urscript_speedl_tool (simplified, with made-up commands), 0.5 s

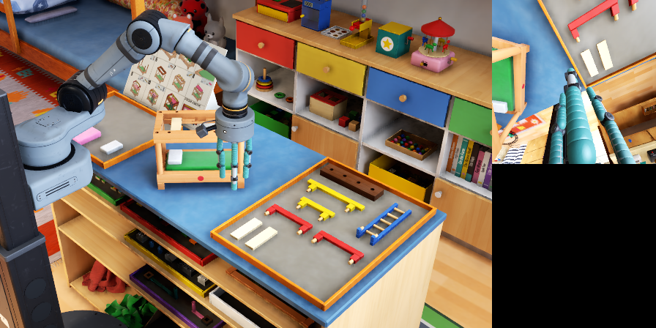R -27 961 1384, -2 100 0, 88 1 -48, 56. Base. Camera 1106, 0 55 83, 100 -1 0

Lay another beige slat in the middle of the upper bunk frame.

speedl(in_tool([-0.075, 0.181, 0.139, -0.01, 0.00, 0.40]), a=5)
rq_move(143)
set_base([0.000, 0.000, 0.000])
